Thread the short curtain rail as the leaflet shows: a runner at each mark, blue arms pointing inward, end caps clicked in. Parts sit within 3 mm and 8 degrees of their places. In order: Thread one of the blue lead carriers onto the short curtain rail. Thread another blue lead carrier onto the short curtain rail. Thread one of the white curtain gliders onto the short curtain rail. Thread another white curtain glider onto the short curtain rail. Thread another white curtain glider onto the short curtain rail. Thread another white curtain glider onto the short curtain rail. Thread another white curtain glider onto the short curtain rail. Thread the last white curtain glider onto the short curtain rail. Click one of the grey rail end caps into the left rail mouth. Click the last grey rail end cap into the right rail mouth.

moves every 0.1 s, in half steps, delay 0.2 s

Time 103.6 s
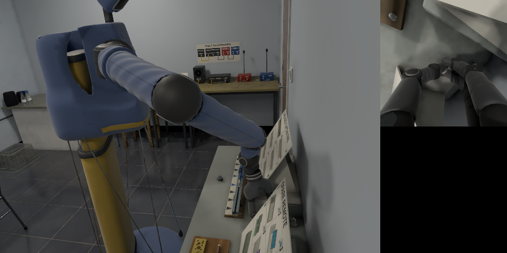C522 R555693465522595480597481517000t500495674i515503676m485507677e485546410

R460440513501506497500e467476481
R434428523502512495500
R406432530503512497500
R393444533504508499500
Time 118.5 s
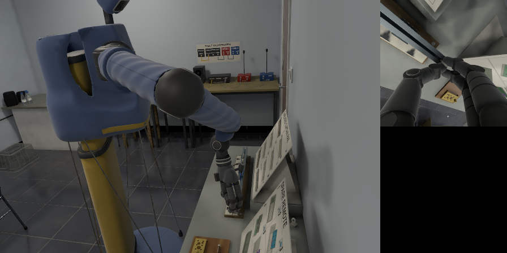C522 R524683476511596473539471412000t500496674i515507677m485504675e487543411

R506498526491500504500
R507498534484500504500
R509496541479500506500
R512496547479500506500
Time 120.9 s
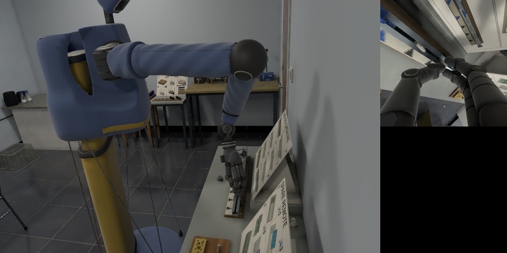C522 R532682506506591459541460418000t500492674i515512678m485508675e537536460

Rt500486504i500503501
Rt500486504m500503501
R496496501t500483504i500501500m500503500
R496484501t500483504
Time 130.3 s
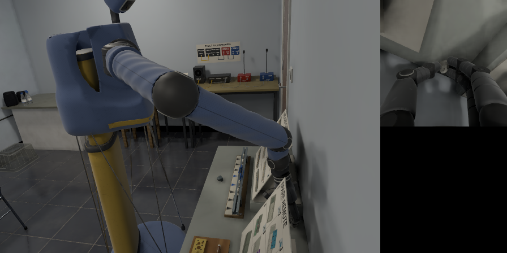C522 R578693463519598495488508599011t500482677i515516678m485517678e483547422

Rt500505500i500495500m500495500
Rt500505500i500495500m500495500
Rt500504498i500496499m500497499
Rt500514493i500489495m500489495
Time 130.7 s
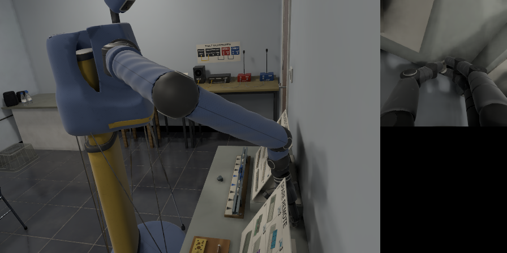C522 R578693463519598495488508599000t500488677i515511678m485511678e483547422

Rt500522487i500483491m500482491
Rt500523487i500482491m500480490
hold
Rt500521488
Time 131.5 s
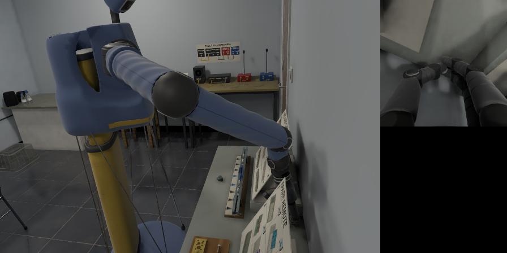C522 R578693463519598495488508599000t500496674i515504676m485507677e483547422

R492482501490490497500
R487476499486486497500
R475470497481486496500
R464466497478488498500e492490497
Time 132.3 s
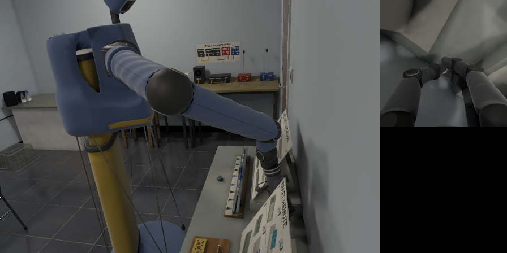C522 R570686461523595480474526593000t500496674i515504676m485507677e479544420

R459476522493440520500
R455478522496438519500
R443478518500438517500
R429478515502438516500
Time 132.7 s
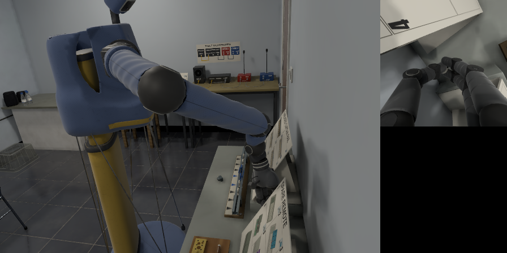C522 R561681464522595479440530574000t500496674i515504676m485507677e475542418

R419476512504440516500
R411478509508442514500
R406484507510444513500
R405492505510446513500
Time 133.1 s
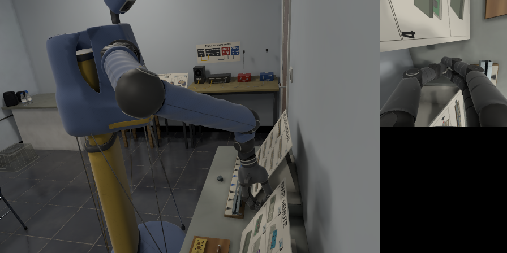C522 R547677467518598488411521540000t500496674i515504676m485507677e460541413

R406502506511446513500
R407510508513446512500
R409520509513446512500
R414530510513446512500
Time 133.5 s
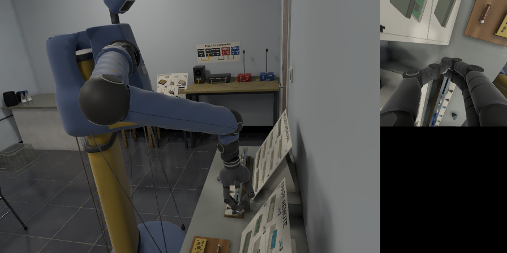C522 R528675469512599501401512502000t500496674i515504676m485507677e441542409

R421540513515448511500
R428548513515450511500
R442546512514456509500
R457540510511466506500
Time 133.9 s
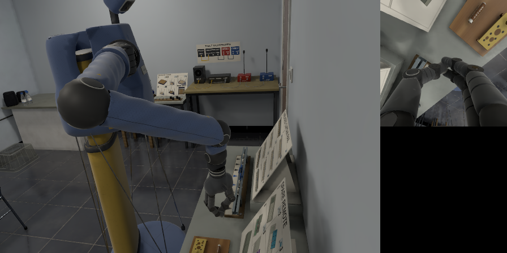C522 R509682471501599513407505465000t500496674i515504676m485507677e431543407

R471528507508476503500
R481516505505486502500
R491508504503494501500
R494506502
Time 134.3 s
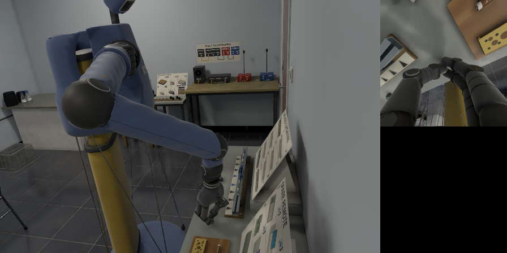C522 R500691473492598520419505442000t500496674i515504676m485507677e433543408

R498506501
R499506503
hold
R498500501
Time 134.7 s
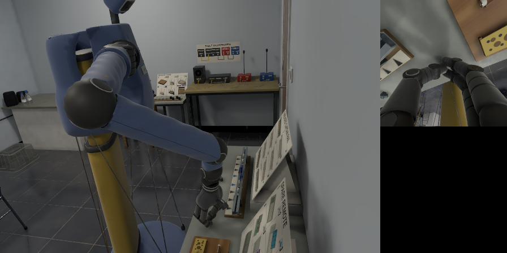C522 R499693473490597521420505440000t500496674i515504676m485507677e435543408

hold
hold
Rt500516491i500488494m500486493
Rt500505497i500496498m500495498
Rt500499500i500501500m500501500
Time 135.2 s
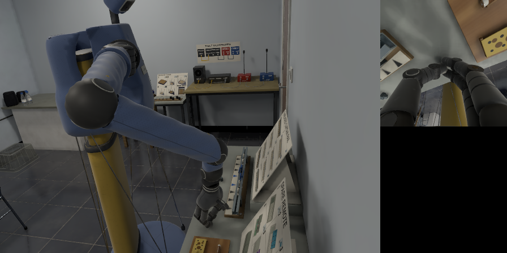C522 R499693473490597521420505440000t500496674i515504676m485507677e435544408

Rt500498500i500502500m500502500
Rt500497500i500503500m500503500
Rt500496500i500504500m500504500
Rt500488501i500512501m500511500
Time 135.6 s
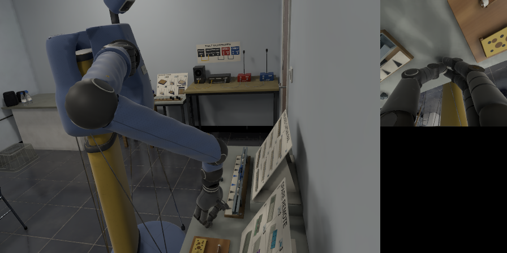C522 R499694473490597521420505440000t500493674i515506676m485509677e435544408

Rt500488502i500512501m500513500
Rt500490502i500510502m500508501
Ri500505501m500502501
R497496503
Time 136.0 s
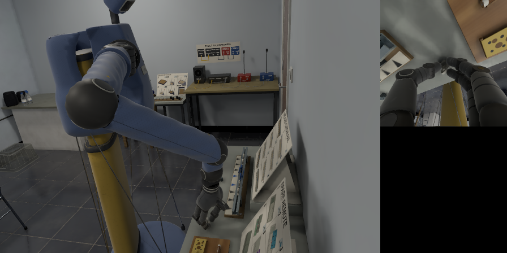C522 R499694473490597521420505440014t500482675i515517677m485520677e435544408

R499486503i500501500
R499472503i500501500
R499460503t500499500
R496456501
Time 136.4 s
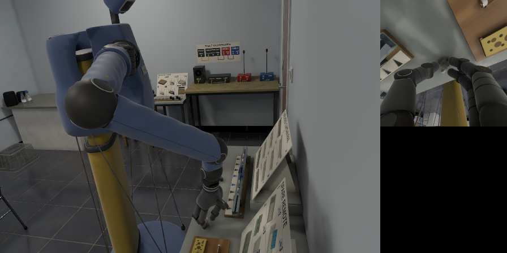C522 R499692473491597521420505440019t500479676i515520678m485521678e435543408

R498466501
R499478503
R501488502
hold
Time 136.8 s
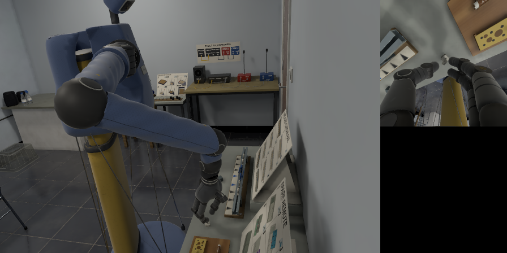C522 R499685473491597520420505440020t500478676i515520678m485520678e430542407

hold
hold
R495486504497490497500
R495476504492478495500
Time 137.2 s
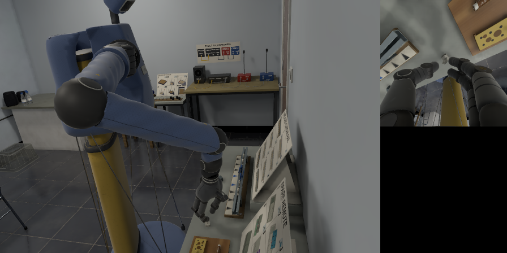C522 R499684473491597520420505440020t500478676i515520678m485520678e429542407

R494478507483460489500
R493486509478442487500
R490492508472430489500
R490492508469424493500
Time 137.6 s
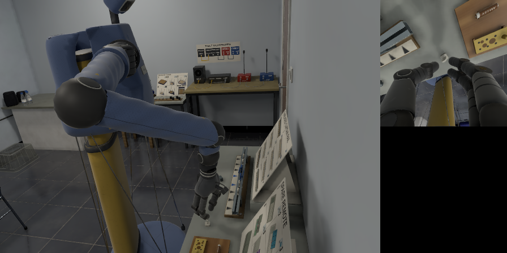C522 R498681473493599511435504424020t500478676i515520678m485520678e429542407

R490494508467424498500
R491494510466424500500
R491494510465426505500e597516518
R490494508467430509500e606516525
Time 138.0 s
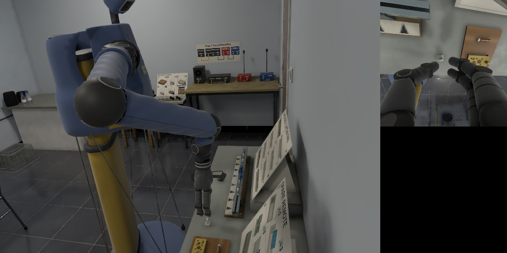C522 R497680474498599487483487402020t500478676i515521678m485520678e440543409

R492500507470440512500e609518531
R493506505473452513500e603526533
R492512507480468510500
R495518504489484504500
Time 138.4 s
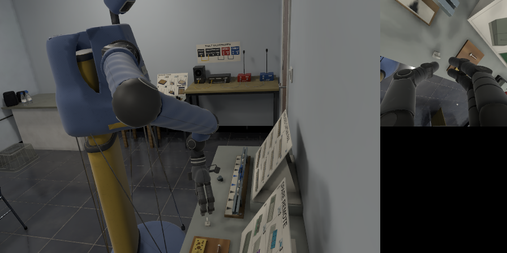C522 R495680474504594466530467411020t500478676i515521678m485520678e460547413

R496510501494494502500
hold
R497498503
hold
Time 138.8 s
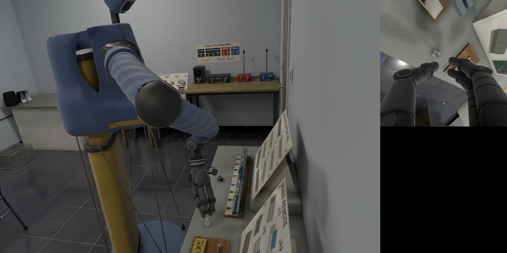C522 R495683474505592460541462417020t500478676i515521678m485520678e472551418

R499498503500500500500
R499502503500494500500
R496508501500486500500
R494518502503476501500
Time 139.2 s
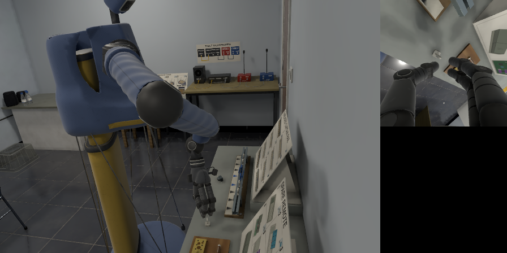C522 R495683474505592460541462417020t500478676i515521678m485520678e473551418

R496526501502472499500
R496530501500480500500
R496528501
R497520503
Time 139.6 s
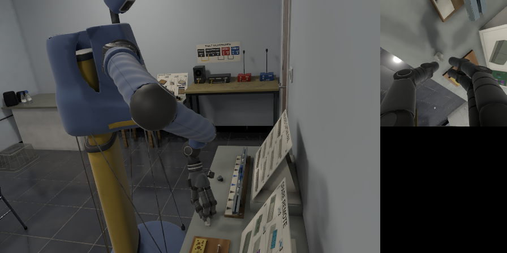C522 R495688474511592462555462425020t500478676i515521678m485520678e469552417

R499512503
R499504503
hold
hold
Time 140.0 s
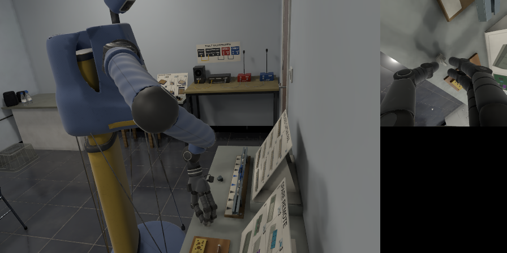C522 R495693474511592462556462426020t500478676i515521678m485520678e470554417

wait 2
Rt500504500i500495500m500495500
hold
Rt500504500m500495500
Rt500504500i500495500m500495500
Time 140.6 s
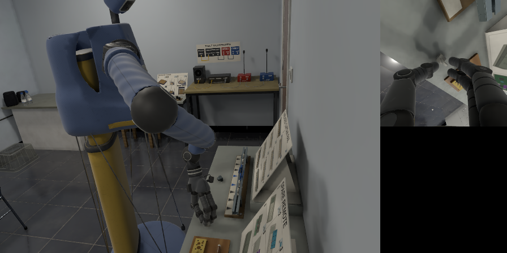C522 R495693474511592462556462426019t500479676i515520678m485520678e470554417

Rt500504500i500495500m500495500
Rt500504500i500495500m500494500
Rt500504500i500495500m500494500
Rt500504500i500495500m500495500
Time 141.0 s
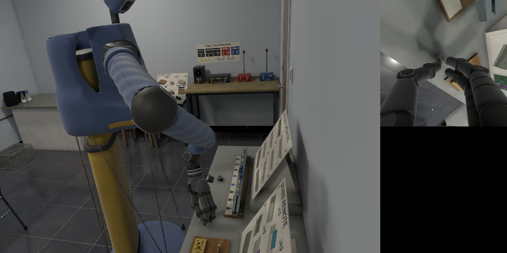C522 R495693474511592462556462426007t500484676i515514678m485513678e470554417

Rt500504500i500496500
Rt500499500i500499500
Rt500509496i500493497m500492497
Rt500518490i500485492m500485492
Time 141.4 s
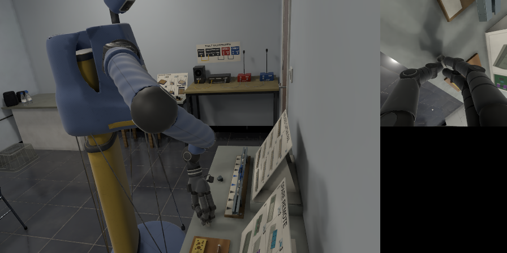C522 R495693474511592462556462426000t500488677i515509678m485507678e470554417

Rt500525486i500480489m500480489
Ri500482491m500483491
hold
hold
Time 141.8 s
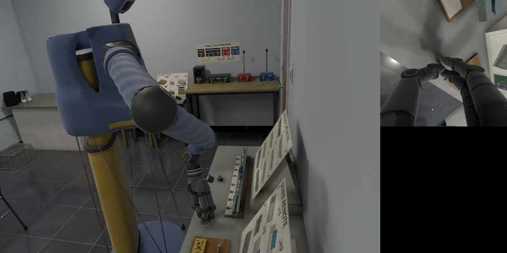C522 R495693474511592462556462426000t500493674i515506677m485502676e469554417

R499480503
R504460500500502500500
R530442495500506500500
R558436488500512500500
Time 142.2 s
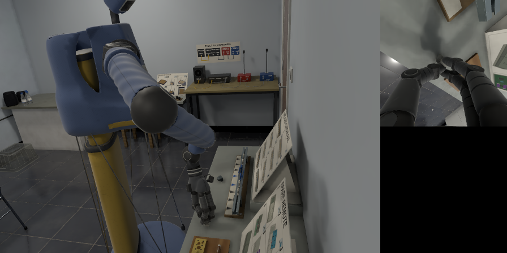C522 R495692474511592462556462426000t500494674i515506677m485502676e469554417

R588446479500518500500e511470502
R604466475498520501500
R597486479498518501500
R574502491498514501500
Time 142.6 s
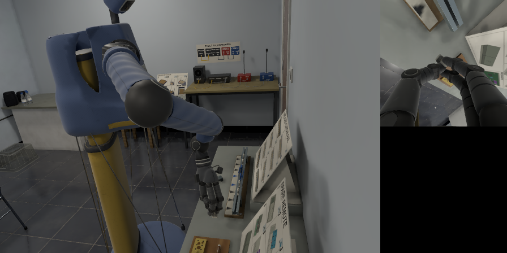C522 R506680471509592462550463421000t500494674i515506677m485502676e468548416

R540512499497508499500
R516514507
R500510506
hold
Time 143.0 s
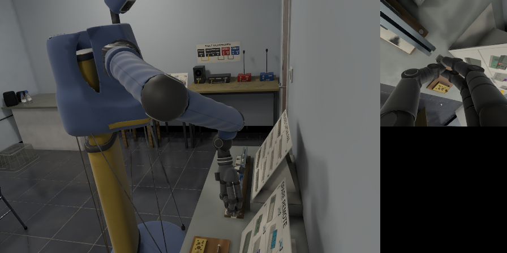C522 R522680468504592461541463417000t500494674i515506677m485502676e477548419

hold
hold
R498498511499498498500
R500498522497498497500
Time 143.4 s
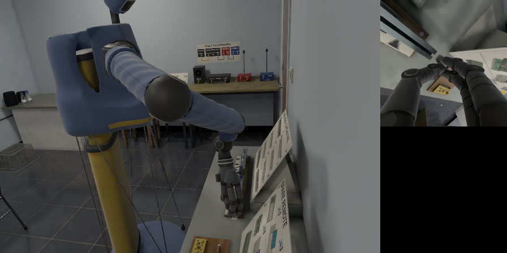C522 R522682469504592460541462417000t500494674i515506677m485502676e479548420

R501498523
R501496519
R500496511
R498496507
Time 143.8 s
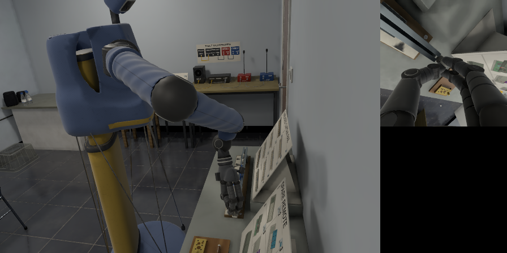C522 R523682472506591459542461418000t500494674i515506677m485502676e482549422

hold
R500494504
R500496504
R500498504
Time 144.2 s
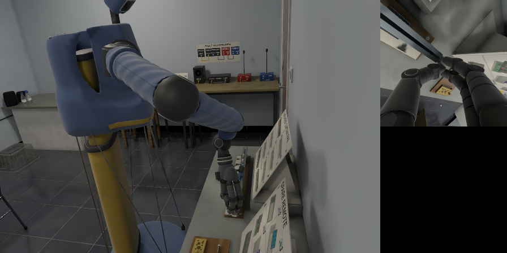C522 R523682473506591459542461418000t500494674i515506677m485502676e484550423

Ri500482491
R497500503
R497498503506500498500
R498496501511500496500
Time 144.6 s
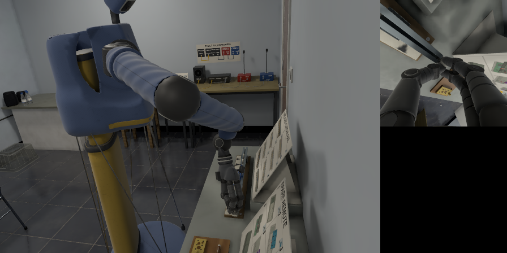C522 R523682473506591459542461418000t500494674i515505677m485502676e484550423

R497496499514500497500
R496498501514500497500
R497498503516500496500
R499498503513500495500
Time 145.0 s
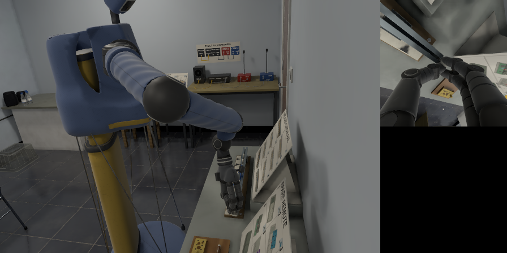C522 R523682473507594466541466415000t500494674i515505677m485502676e477549420

R499496503509500496500
hold
hold
R499498503
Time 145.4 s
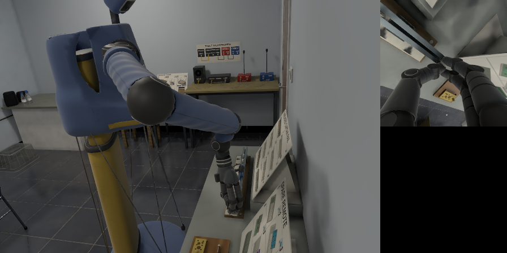C522 R523682474510596473540472413000t500494674i515505677m485502676e468548416

hold
R498498505
R499496509
R501496513
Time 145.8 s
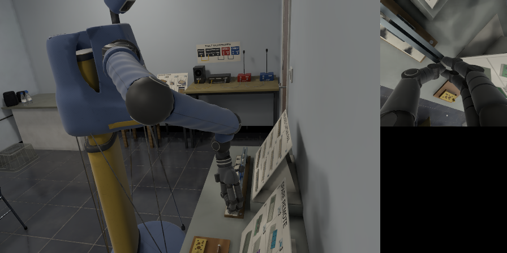C522 R523683474510596473540472413000t500494674i515505677m485502676e468547416

R501498514t500520489
R502498516
R503498518
R503498525492500501500e555504526
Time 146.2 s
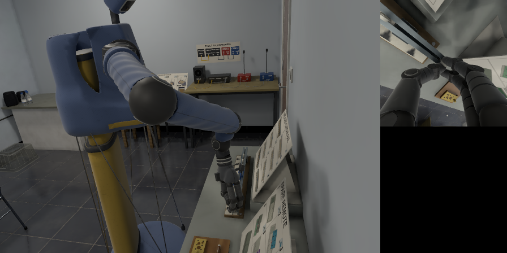C522 R524682476510596473540472413000t500494674i515505677m485502676e469548416

R504496533482500505500e598508543
R512496542479500506500e630504563
R511496545479500506500e631502573
R511494545e608490568
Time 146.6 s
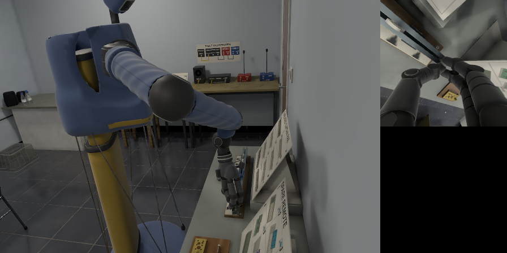C522 R525682481508594467541466415000t500494674i515506677m485502676e481549422

R508494542493500503500e580482552
R506494532e554484539
R504496522e534486527
R501496513500500500500m500483491e512492508
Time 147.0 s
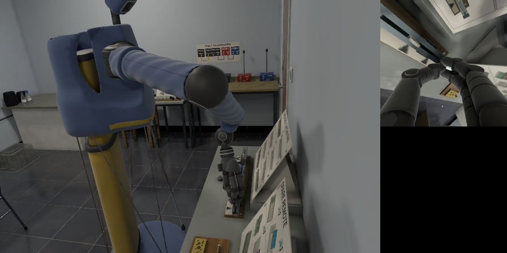C522 R527682489506591459542461418000t500494674i515505677m485502676e504547435

hold
hold
hold
Rt500516492i500486494m500487494
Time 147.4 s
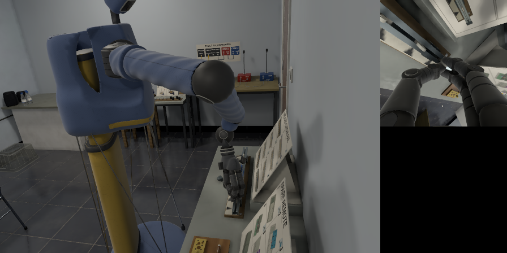C522 R528682491506591459542461418000t500494674i515505677m485502676e509545439

Rt500505497i500495498m500496498
Rt500499500i500501500m500501500
Rt500498500i500502500m500502500
Rt500497500i500503500m500503500
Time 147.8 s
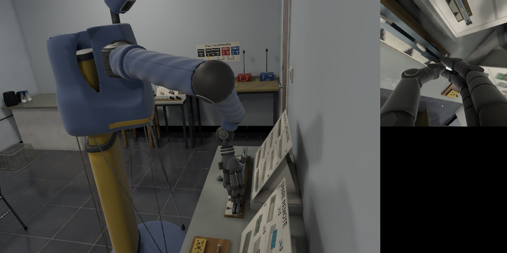C522 R528682491506591459542461418000t500493674i515506678m485503676e509545439

Rt500496500i500503499m500504500
Rt500491501i500511499m500513501
Rt500490502i500512500m500512501
Rt500489503i500509501m500510501
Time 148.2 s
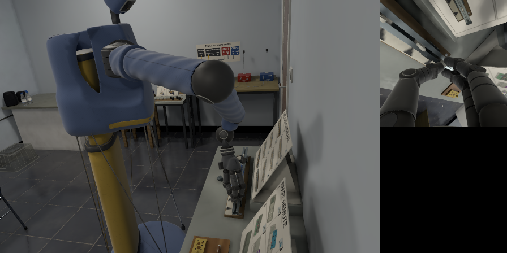C522 R528682491506591459542461418000t500490674i515510677m485506676e509545439

Rt500489504i500503501m500505501
Rt500486504i500501501m500504501
R498490501t500485504e501484504
R496476501t500484504e505464502
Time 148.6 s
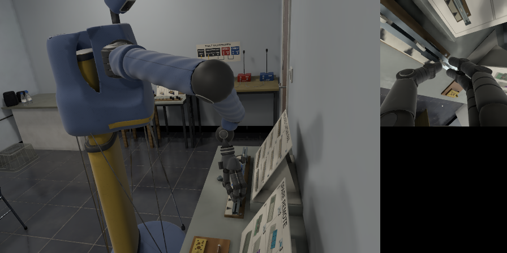C522 R528681491506591459542461418011t500485674i515520678m485518678e509545439

R497464503t500487503e501462497
R497458503t500499501m500501500
R499464503t500506499
R496476501t500508499
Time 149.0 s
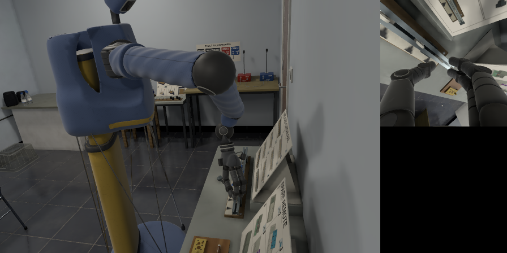C522 R528676491506591460542461418028t500469678i515521678m485520678e510539439

hold
R499494503t500503499
hold
hold
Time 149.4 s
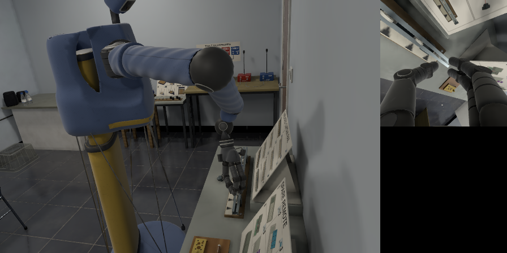C522 R528673491506591459542461418021t500477677i515521678m485520678e508536438

R499488515501508497500e513484510
R505478535502520495500e536464531
R515478571505540490500e564472559
R523486603506558487500e580490578
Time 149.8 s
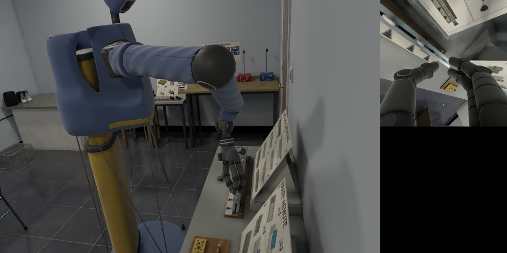C522 R528671493505591460538461416020t500478677i515521678m485520678e510535440

R526492623505570485500
R529494630504574483500
R526494634499576481500
R528492633496574480500e580512617
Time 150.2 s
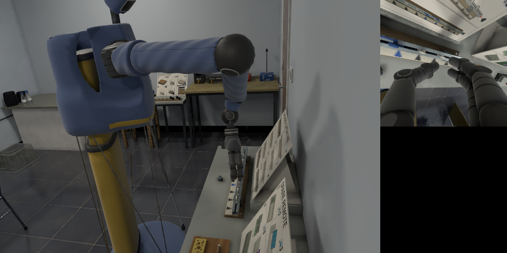C522 R533669515498593462496462408020t500478677i515521678m485521678e527531456

R528488633492570479500e578502629
R527486629489568478500e570494631
R528482627489566476500e561486641
R526482623486562475500e554476644
